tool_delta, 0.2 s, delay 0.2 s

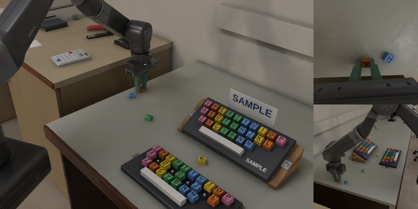R -60 638 1147, 0 100 0, -70 0 -71, 20. Base. Camera 654, 0 53 85, 100 0 0

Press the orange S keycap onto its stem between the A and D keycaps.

R501501487500500500480
